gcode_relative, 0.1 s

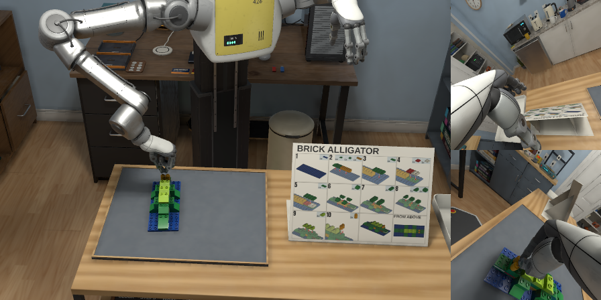R 358 -374 98, 0 0 -100, 32 95 0, 0, tips 18 43 132, 18 53 134, 7 48 68, -11 47 61. L 580 95 551, 0 0 -100, -100 0 0, 104, tips 9 10 133, 25 -112 135, 6 -113 135, -11 -113 131. Base. Camera 1781 -712 1222, -76 29 -58, 36 93 1

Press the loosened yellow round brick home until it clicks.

T1 G91 G1 X2.6 Y-0.8 Z4.3
T1 M100 (thumb) -2.5 -13.5 3.6
T1 M100 (index) -1.8 15.2 4.4
T1 M100 (middle) 0.0 -0.1 3.9
T1 M100 (ring) 0.0 -0.5 3.7
T2 G91 G1 X-0.7 Y0.4 Z0.3
